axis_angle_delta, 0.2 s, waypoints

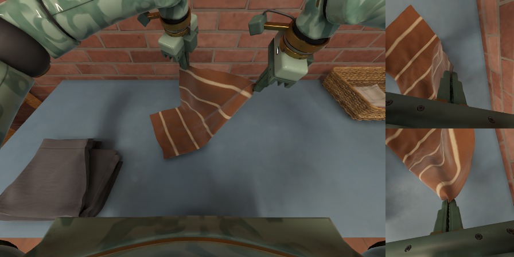R 463 -185 265, 28 8 -96, 95 -19 26, 2. L 575 26 264, 33 -9 -94, 79 -52 33, 3. Base. Head 0 56. Camera 164 0 497, 56 0 -83, 0 -100 0

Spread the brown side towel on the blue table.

right position: 2.4 -0.2 2.1; rotation: -0.11 -0.92 0.38 5.4; gripper: 0.0
left position: 0.7 0.7 2.3; rotation: -0.49 -0.53 0.69 6.6; gripper: 0.0
base: 0.0 0.0 0.0
